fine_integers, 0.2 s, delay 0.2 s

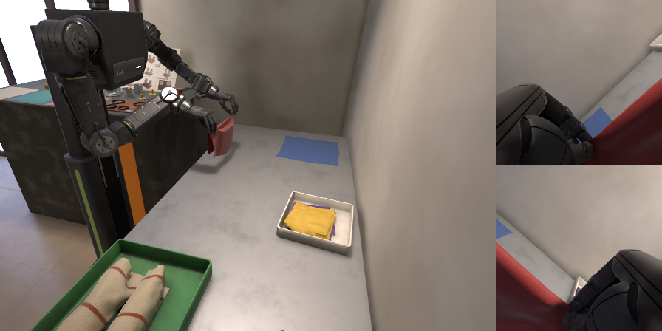R 404 51 985, 46 -4 -89, 89 -7 46, 0, tips 13 33 103, 14 46 105, 3 43 105, -11 38 102, -23 40 92. L 431 268 987, 44 -8 -89, -88 16 -45, 0, tips 13 -38 102, 16 -48 105, 3 -46 104, -11 -42 102, -23 -44 92. Base. Camera 708 -931 1383, -14 87 -48, 98 18 3
40374,5064,98494,20263,18698,4539,0,1320,3311,10288,1400,4576,10541,309,4279,10488,-1053,3844,10201,-2306,3984,9220,43107,26799,98742,-17875,21525,-5106,0,1342,-3795,10191,1626,-4761,10536,315,-4558,10378,-1074,-4171,10248,-2311,-4396,9180,0,0,0

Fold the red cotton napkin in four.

40219,4991,98648,20269,18692,4548,0,1502,5140,9480,1638,3181,9965,392,3759,10178,-1050,3896,10198,-2324,4047,9218,42971,26727,98850,-17865,21522,-5102,0,1547,-5375,9395,1638,-3444,10012,351,-4214,10216,-1074,-4165,10249,-2311,-4391,9180,-7014,-4652,-693
